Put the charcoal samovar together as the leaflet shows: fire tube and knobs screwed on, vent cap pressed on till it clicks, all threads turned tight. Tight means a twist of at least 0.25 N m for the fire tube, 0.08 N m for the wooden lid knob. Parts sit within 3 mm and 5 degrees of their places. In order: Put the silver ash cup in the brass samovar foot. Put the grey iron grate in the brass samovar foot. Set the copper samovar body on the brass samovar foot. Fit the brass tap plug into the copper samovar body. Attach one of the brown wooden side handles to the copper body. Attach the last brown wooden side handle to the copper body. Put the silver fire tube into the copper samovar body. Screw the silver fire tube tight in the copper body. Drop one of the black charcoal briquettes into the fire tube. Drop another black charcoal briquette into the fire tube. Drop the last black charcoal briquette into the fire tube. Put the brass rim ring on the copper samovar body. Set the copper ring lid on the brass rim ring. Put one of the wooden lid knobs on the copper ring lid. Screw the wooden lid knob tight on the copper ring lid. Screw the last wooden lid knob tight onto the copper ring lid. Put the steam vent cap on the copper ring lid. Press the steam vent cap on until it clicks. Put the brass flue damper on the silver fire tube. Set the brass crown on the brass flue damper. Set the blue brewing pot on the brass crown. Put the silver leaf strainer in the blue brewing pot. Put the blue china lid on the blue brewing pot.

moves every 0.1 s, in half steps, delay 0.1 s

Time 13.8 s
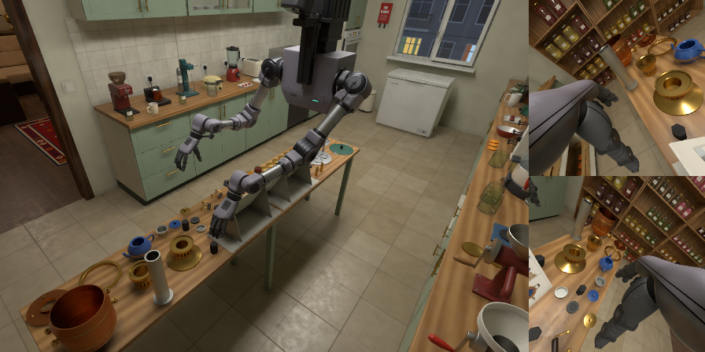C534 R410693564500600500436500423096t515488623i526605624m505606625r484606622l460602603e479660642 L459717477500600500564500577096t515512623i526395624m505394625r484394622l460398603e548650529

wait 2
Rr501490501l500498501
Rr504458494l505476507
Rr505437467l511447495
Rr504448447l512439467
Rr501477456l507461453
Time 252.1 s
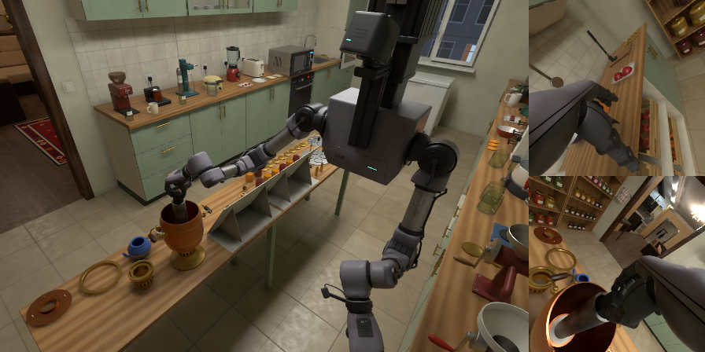C534 R413683485491599512405488529029t515524624i522568625m505567625r488543556l472540551e493665529 L562695331517597481512517598096t515512623i526395624m505394625r484394622l460398603e618683412

R500508500
R500510500
hold
hold
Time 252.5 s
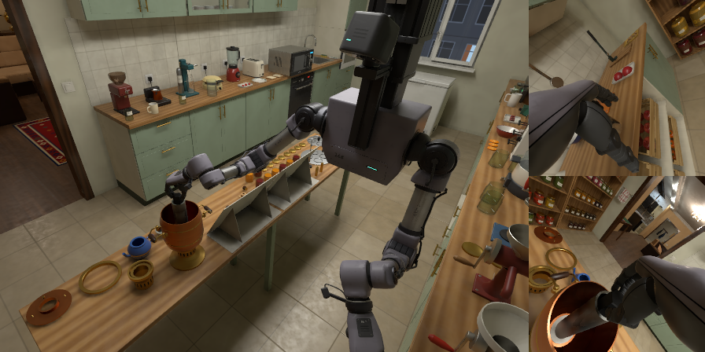C534 R413685485491599512405488529029t515524624i522568625m505567625r488543556l472540551e494666529 L562695331517597481512517598096t515512623i526395624m505394625r484394622l460398603e618683412

hold
R500500500t501510498i500497500m500494498
R500500500500498500500t500502500i500499500m500498500
Rt500499500i500501500m500501500
R500500500500500500500
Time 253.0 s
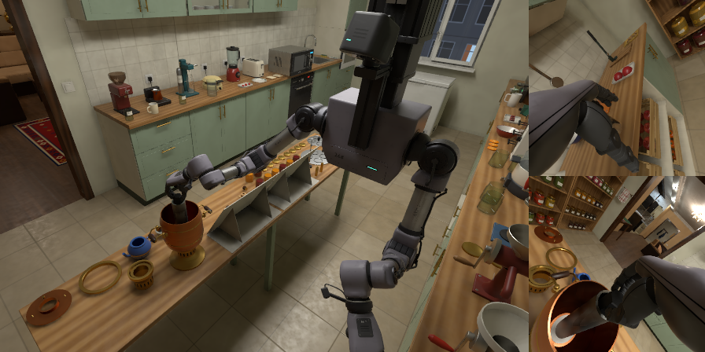C534 R413685485491599512405488528030t515523625i522568625m505567626r488543556l472540551e494665530 L562695331517597481512517598096t515512623i526395624m505394625r484394622l460398603e618683412

Rt500500499i500501500m500501500
Rt500499500i500501500m500501500
Rt500497500i500505500m500506500r500499503l500499502
Rt500496500i501506500m500507500r500498506l501498505
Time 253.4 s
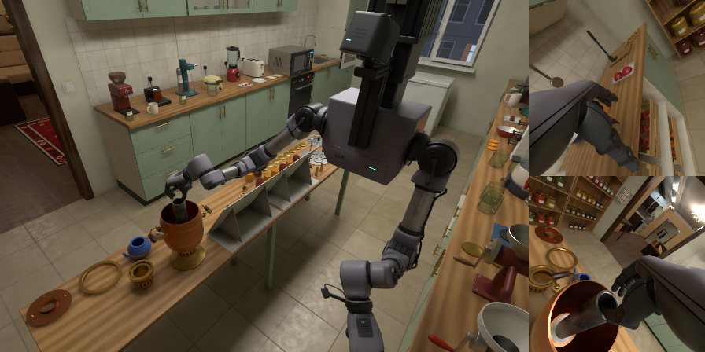C534 R413685485491599512405488528033t515522624i523569625m505569626r488543556l472540551e494666530 L562695331517597481512517598096t515512623i526395624m505394625r484394622l460398603e618683412

Rr500497507l501498507
Rr500499505
R500498500r500500504l500500504
R500494500l500500502 L498494500499498504500
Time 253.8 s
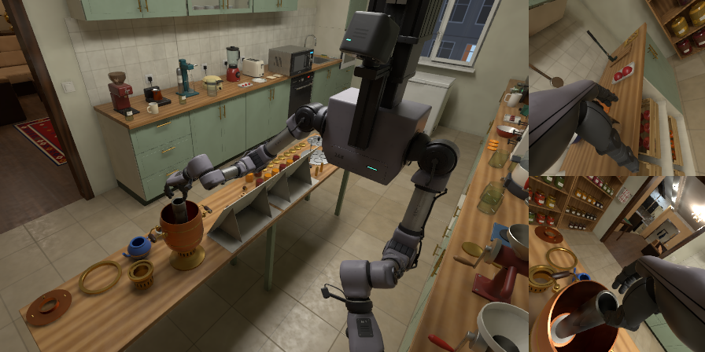C534 R413685485491599512405488528042t515518624i523575625m505575626r489540563l473538558e494666530 L562695331517597481512517598096t515512623i526395624m505394625r484394622l460398603e618683412

R498488500r500500502 L498488500500494510500
R498480500 L496478499499490516500
R500474500500502500500 L492470499498486522500
R500470500 L490462500497482528500
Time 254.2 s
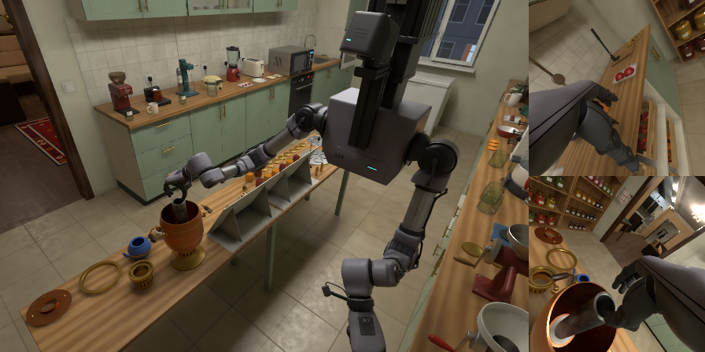C534 R413682485491599512405488528042t515518624i523575625m505575626r489540566l473538559e492664530 L561691331509598481505519598096t515512623i526395624m505394625r484394622l460398603e618683410

R500470500 L490458500499480530500
R500478500 L490458500498480532500
R500486500 L490460500498480532500
L492460501498480532500
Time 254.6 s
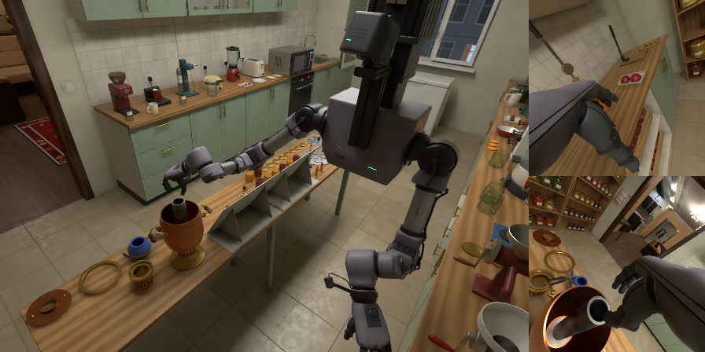C534 R413676485491599512405488529042t515518624i523575625m505575626r489540566l473538559e490662530 L558682331489597479486519597096t515512623i526395624m505394625r484394622l460398603e618682407

R500498500 L492460501499480530500
L490460500497480530500
L487460502497480532500
L489462502498480532500
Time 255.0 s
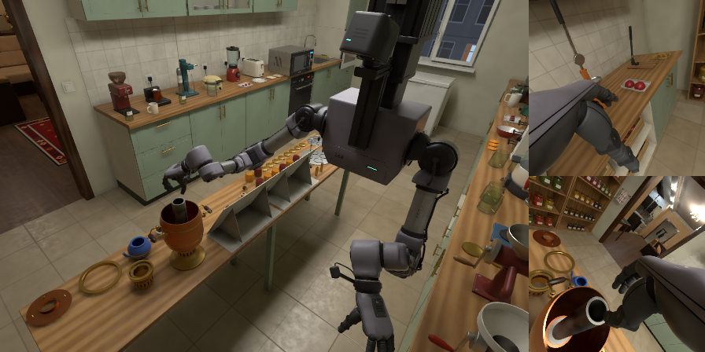C534 R413676485491599512405488529042t515518624i523575625m505575626r489540566l473538559e490662530 L555673331470592474467516593096t515512623i526395624m505394625r484394622l460398603e617681406

L489460502498480532500
L489460502498480532500
L487460502498480532500
L487462502499480530500
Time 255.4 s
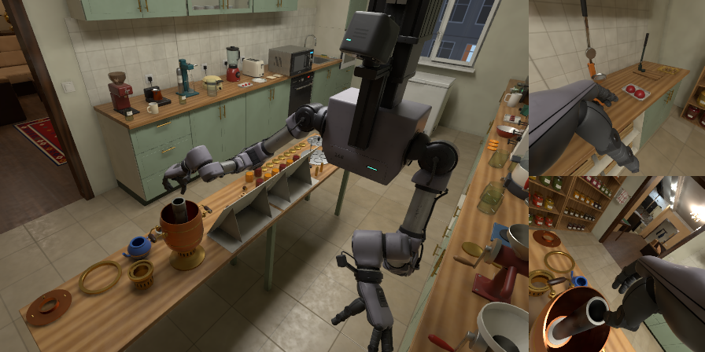C534 R413676485491599512405488529042t515518624i523575625m505575626r489540566l473538559e490662530 L552665332455583468452508587096t515512623i526395624m505394625r484394622l460398603e615681405

L489462502497478530500
L489462502497480532500
L487462502498480532500
L490462500498480532500
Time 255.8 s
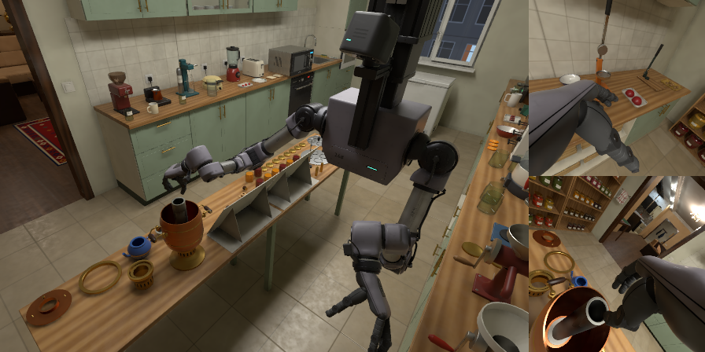C534 R413676485491599512405488529042t515518624i523575625m505575626r489540566l473538559e490662530 L549655332440568457437494578096t515512623i526395624m505394625r484394622l460398603e608680407

L492464501497480532500
L498466498497482532500
L505468495498482532500
L512472490498484532500
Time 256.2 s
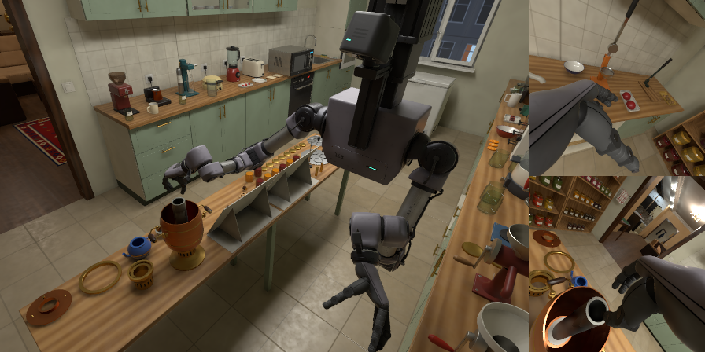C534 R413676485491599512405488529042t515518624i523575625m505575626r489540566l473538559e490662530 L547647331433553448430481569096t515512623i526395624m505394625r484394622l460398603e605679409

L514472490498484534500
L516474491498484534500
L516474491498484534500
L516474489498484534500
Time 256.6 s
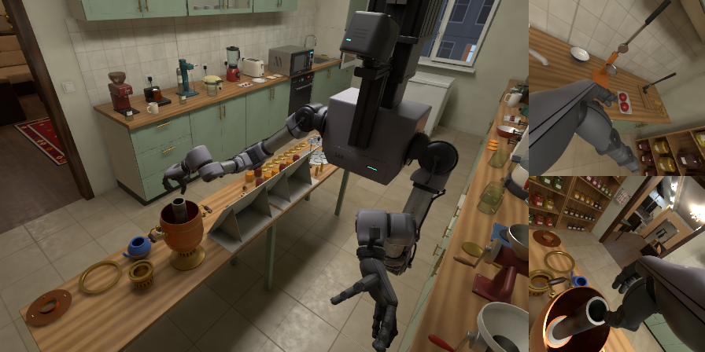C534 R413676485491599512405488529042t515518624i523575625m505575626r489540566l473538559e490662530 L550640329429535439429463561096t515512623i526395624m505394625r484394622l460398603e608679404

L514474488498484534500
L516474489496484534500
L516474491496484534500
L514474490498484534500
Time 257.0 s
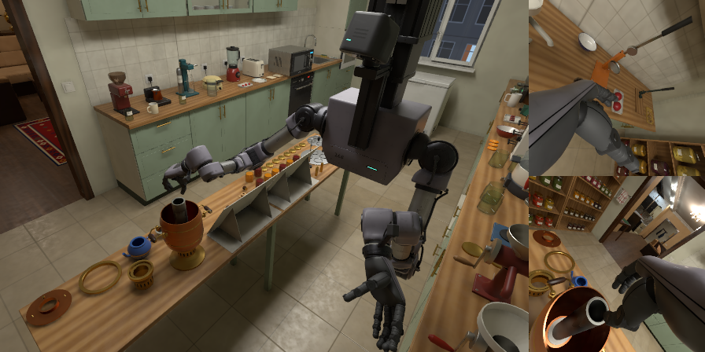C534 R413676485491599512405488529042t515518624i523575625m505575626r489540566l473538559e490662530 L554634326431515429434447553096t515512623i526395624m505394625r484394622l460398603e612678400

L514472488498484534500
L514472488498484534500
L514472488498484534500
L512474490498484534500
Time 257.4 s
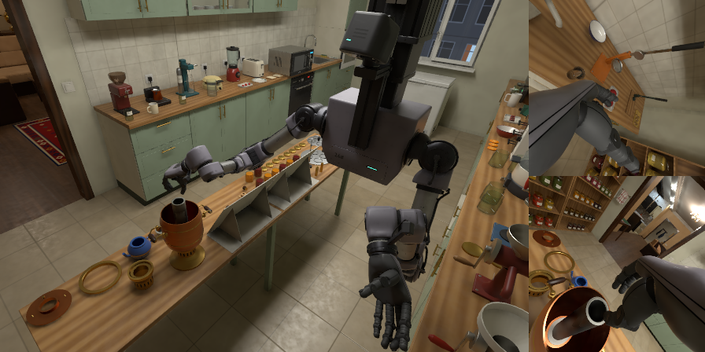C534 R413676485491599512405488529042t515518624i523575625m505575626r489540566l473538559e490662530 L558626323440495420446430546096t515512623i526395624m505394625r484394622l460398603e614677396

L512474490498484534500
L512472490498484534500
L512472488496484534500
L512474488498484534500
